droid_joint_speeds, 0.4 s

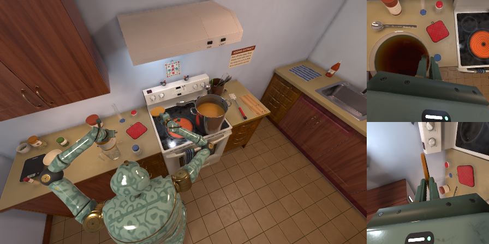R joints 64 60 -36 121 62 -72 -28, 580 -277 359, 94 19 -26, -26 -5 -96, 8. L joints 131 30 -90 99 -121 106 19, 510 102 410, 56 -6 -83, -25 -96 -10, 8. Torso joints 374. Base. Camera -202 -174 1234, 58 -21 -79, -38 -92 -3

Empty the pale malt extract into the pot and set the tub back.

[0.00, -0.01, 0.00, 0.00, 0.00, -0.01, 0.00, 1.00, 0.00, 0.00, 0.00, 0.00, 0.00, 0.00, 0.00, 1.00, 0.000, 0.011, -0.267, -0.004]
